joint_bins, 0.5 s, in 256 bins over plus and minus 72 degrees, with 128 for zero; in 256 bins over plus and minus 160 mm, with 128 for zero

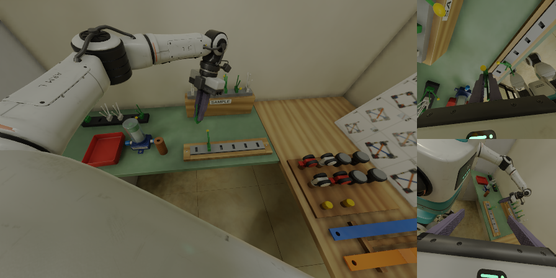R joints 32 69 24 131 -43 91 -39, 268 -195 416, 17 80 -57, 92 8 39, 128. L joints 93 26 -100 59 -79 104 13, 517 245 138, -32 12 -94, -33 -94 0, 13. Torso joints 388. Base. Head 24 51. Camera 139 31 531, 57 25 -78, 41 -91 0

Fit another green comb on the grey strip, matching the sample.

128 128 128 128 128 128 128 255 119 112 134 114 140 114 196 0 128 128 128 128 128 128
